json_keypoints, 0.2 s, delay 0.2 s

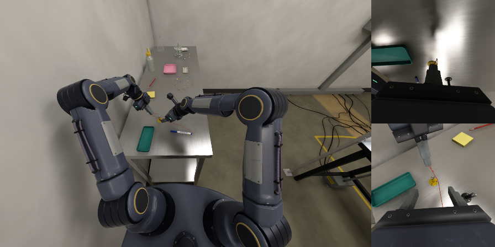R 523 192 933, 26 64 -72, 93 -37 0, 77. L 554 304 915, -3 -39 -92, 100 -9 1, 0. Camera 48 12 1494, 61 9 -79, 14 -99 0
{"right": {"points": [492.5, 115.6, 1019.8, 478.4, 210.6, 933.1, 568.4, 174.3, 932.9]}, "left": {"points": [557.6, 351.1, 1025.1, 563.9, 303.3, 914.8, 544.0, 305.1, 914.7]}}

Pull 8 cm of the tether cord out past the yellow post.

{"right": {"points": [492.6, 115.7, 1019.7, 478.5, 210.7, 933.0, 568.5, 174.3, 932.8]}, "left": {"points": [557.6, 351.2, 1025.1, 563.9, 303.4, 914.8, 544.0, 305.2, 914.7]}}
